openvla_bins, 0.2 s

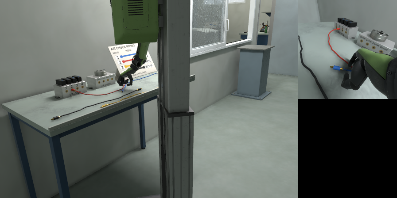R -164 -84 1687, 0 100 -6, -96 2 26, 14, tips 17 27 106, 18 67 107, 6 44 74, -10 40 66. Base. Camera 1343, -4 -95 -32

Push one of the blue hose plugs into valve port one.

128 128 128 128 128 128 36 128 128 128 128 128 128 128 128 128 128 128 128 114 128 134
